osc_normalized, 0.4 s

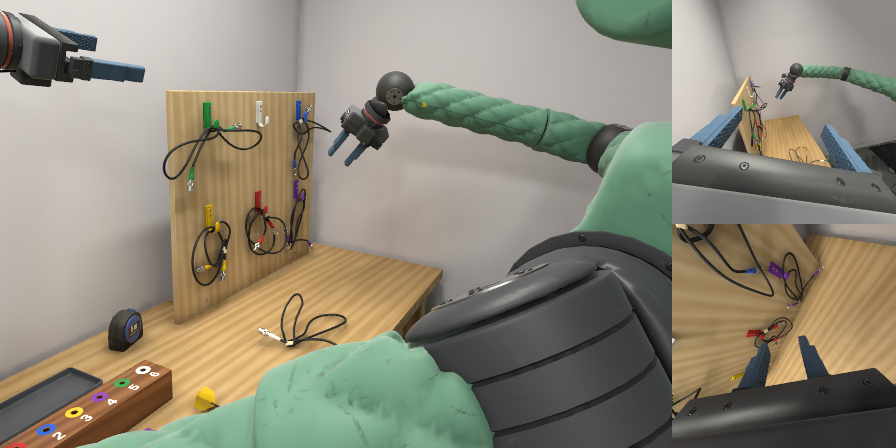R 868 -362 347, 59 20 -78, -38 -78 -49, 40. L 709 242 538, 18 -98 -7, -94 -15 -31, 110. Base. Camera -21 514 522, 69 -67 -27, -69 -72 5

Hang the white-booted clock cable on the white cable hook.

[-0.165, 0.404, -0.427, -0.084, 0.237, -0.236, 0.21, -0.002, 0.004, 0.000, 0.000, 0.000, 0.000, -1.00, 0.000, 0.000, 0.000]
